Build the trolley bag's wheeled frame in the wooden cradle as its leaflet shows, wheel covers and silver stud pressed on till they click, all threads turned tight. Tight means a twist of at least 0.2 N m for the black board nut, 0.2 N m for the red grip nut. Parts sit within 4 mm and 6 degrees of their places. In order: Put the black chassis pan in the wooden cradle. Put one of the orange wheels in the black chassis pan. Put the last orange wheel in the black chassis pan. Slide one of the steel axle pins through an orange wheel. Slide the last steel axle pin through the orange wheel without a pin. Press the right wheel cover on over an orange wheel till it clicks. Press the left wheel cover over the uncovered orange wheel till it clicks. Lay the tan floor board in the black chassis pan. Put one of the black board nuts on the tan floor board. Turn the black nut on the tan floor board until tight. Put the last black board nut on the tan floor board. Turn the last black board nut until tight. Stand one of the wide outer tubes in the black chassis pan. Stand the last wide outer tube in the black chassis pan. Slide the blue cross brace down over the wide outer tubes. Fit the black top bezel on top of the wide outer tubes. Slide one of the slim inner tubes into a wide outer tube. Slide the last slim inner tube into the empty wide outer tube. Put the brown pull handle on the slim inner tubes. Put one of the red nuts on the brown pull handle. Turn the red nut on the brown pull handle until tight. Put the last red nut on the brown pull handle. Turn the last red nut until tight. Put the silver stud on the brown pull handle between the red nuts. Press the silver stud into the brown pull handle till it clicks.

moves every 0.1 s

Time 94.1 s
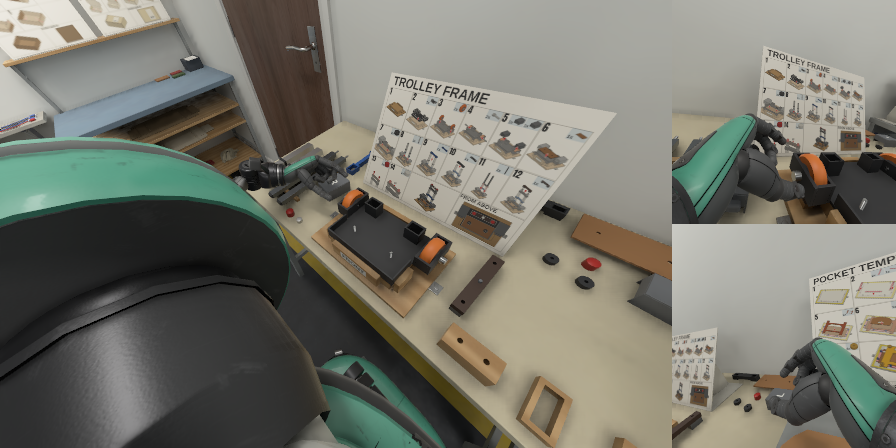C551 R630580238462548579568456559017t515524624i515569626m507543574r490540566l479539560e569570132 L486600365577551461440537430055t515496626i517410627m504442610r490459566l479461560e407578290 E547544

Li506484497m502454515
Lm502475502
Lm501489499
hold
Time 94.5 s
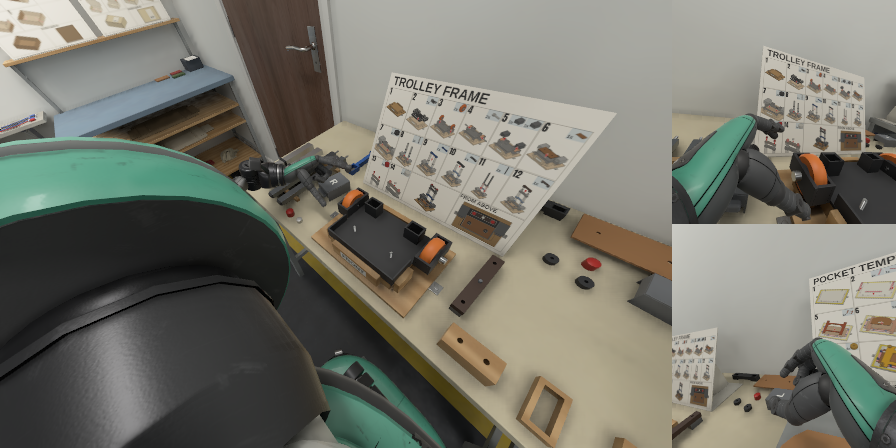C551 R630580238462548579568456559017t515524624i515569626m507543574r490540566l479539560e569570132 L486600365577551461440537430096t515512623i523394624m506395625r490459566l479461560e407578290 E547544

hold
L500500502503505501500t500491501i500506501m500507500
L500499505507509502500i500511501m500512500
L500498508510513503500t500492501i500512501m500512500
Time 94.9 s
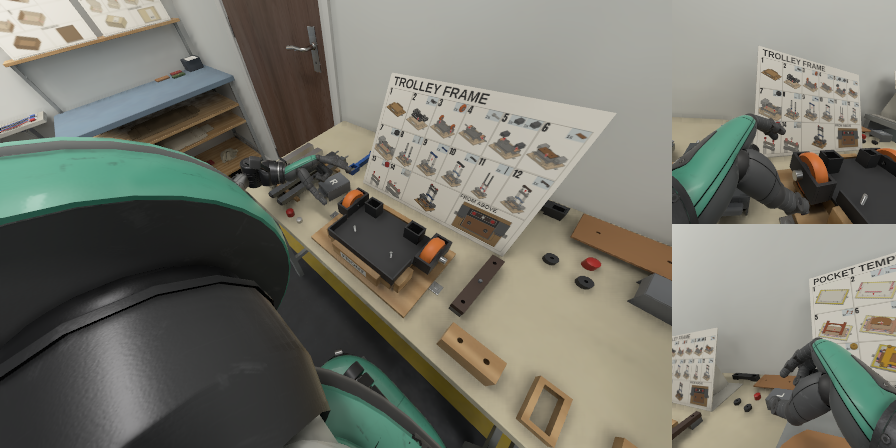C551 R630580238462548579568456559017t515524624i515569626m507543574r490540566l479539560e569570132 L486600366574553459435540435089t515505624i523401625m506401625r490459566l479461560e408578293 E547544

L501499508511515503500t500494500i500505500m500505500
L501499508512516503500e509488530
L500499508512516503500t500487501i500504500m500505500r500500498l500500498
L500498508512516504500t500496500i500501500m500502500r500501500l500500499
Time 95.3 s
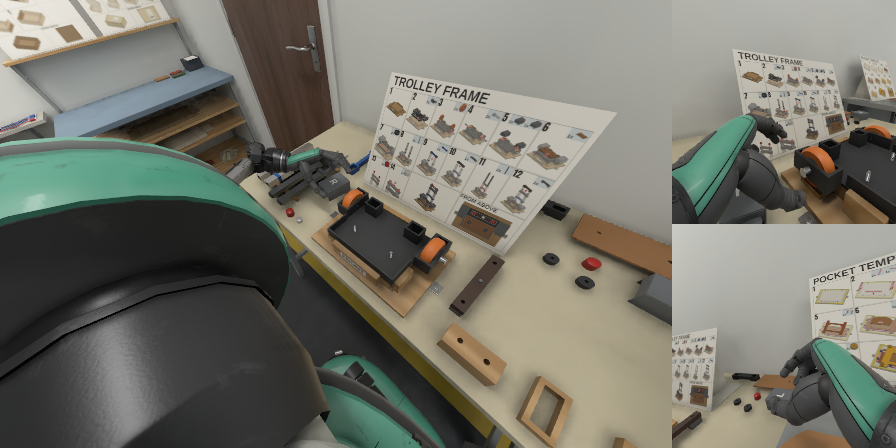C551 R630579238462548579568456559017t515524624i515569626m507543574r490540566l479539560e569570132 L486600369562563453422545457075t515497624i523407625m506407625r490459566l479461559e412574305 E547544

L500498508512516504500t500502500l501500500
L501499507513516504500m500498500r500500501l500500501
L501499507513516503500m500499500l500500501
L501499508512516503500t500501500
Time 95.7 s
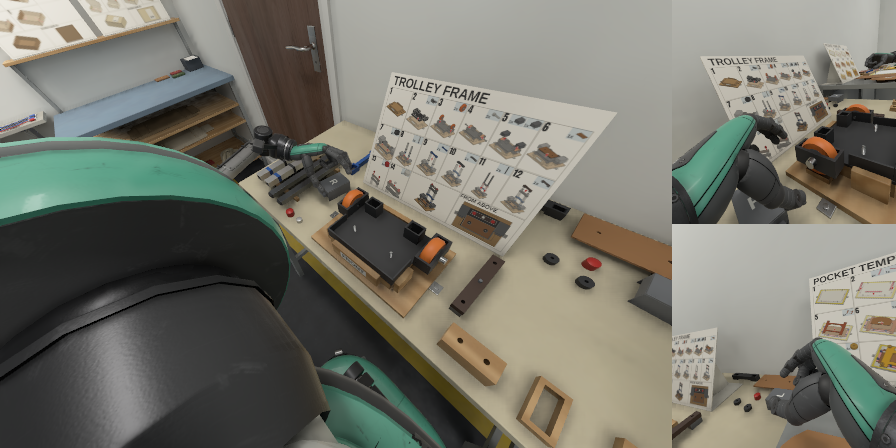C551 R630579238462548579568456559017t515524624i515569626m507543574r490540566l479539560e569570132 L486600372548574453413546484076t515498625i523407626m506408625r490460566l479461559e418570315 E547544

L501498508512516503500
L501498507512516504500
L500499507513516504500
L500499507512516504500
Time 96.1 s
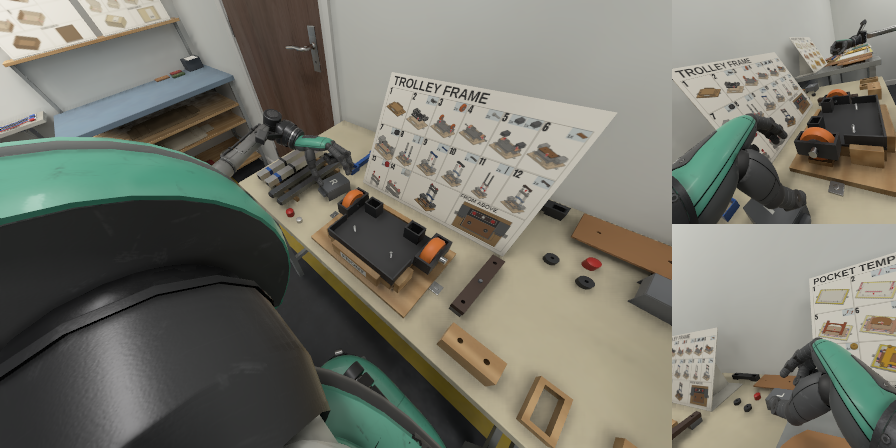C551 R630579238462548579568456559017t515524624i515569626m507543574r490540566l479539560e569570132 L486600375534584457410542511076t515499625i523407626m506408625r490460566l479461560e425566323 E547544

L501499507512516503500
L501498507512516503500
L501498507513516504500
L501498506513516504500
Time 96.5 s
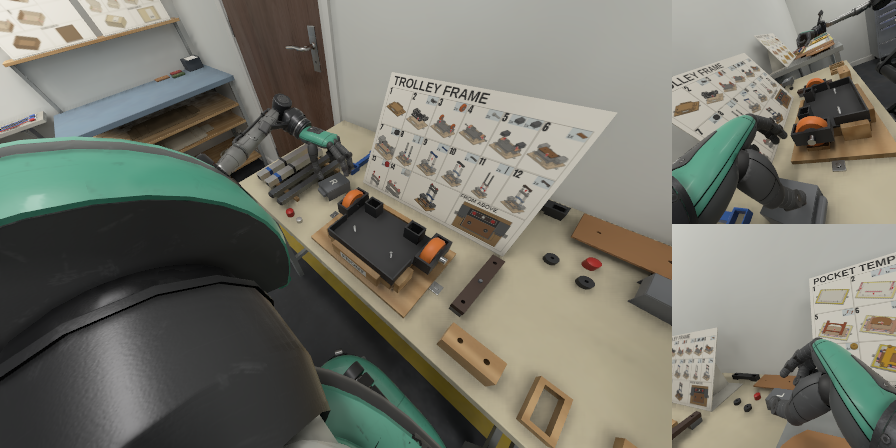C551 R630579238462548579568457559017t515524624i515569626m507543574r490540566l479539560e569570132 L485600378521592466414534538076t515499625i523407626m506408625r490460566l479461560e432563328 E547544

L501499506512516503500
L500499506512516503500
L500499506512516503500
L500499506512516504500
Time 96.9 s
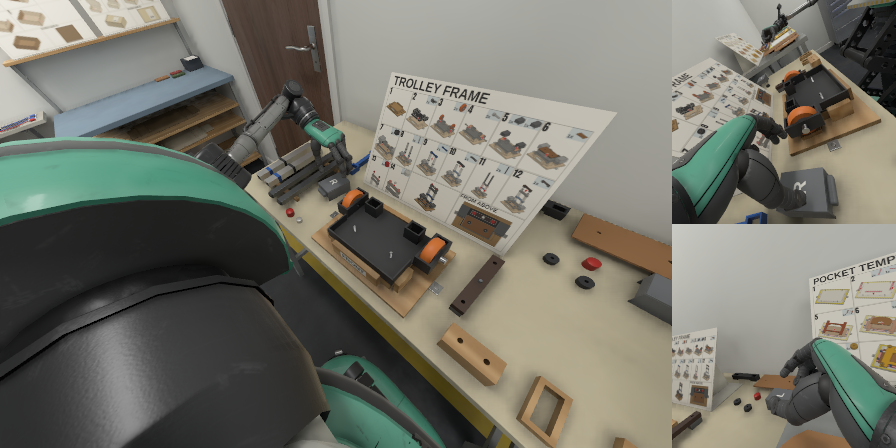C551 R630579238462548579568457559017t515524624i515569626m507543574r490540566l479539560e569570132 L485600381511597479424522561076t515499625i523407626m506408625r490460566l479461560e438561331 E547544

L500499506512516504500
L500499506512516503500e503490505
L500500505512515503500e499489504
L500500504510512503500e499491503
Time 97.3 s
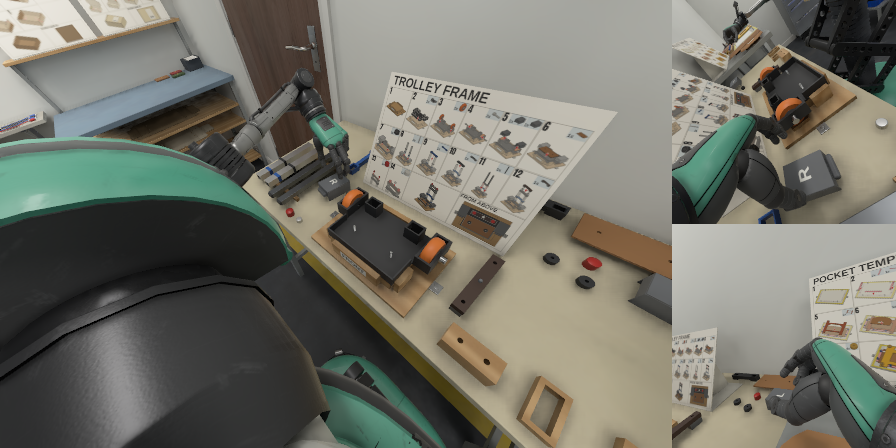C551 R630579237462548579568457559017t515524624i515569626m507543574r490540566l479539560e569570132 L485600384503600494438507578076t515499625i523407626m506408625r490460566l479461560e439557333 E547544

L500499503507509502500
L500499502504505501500
hold
hold
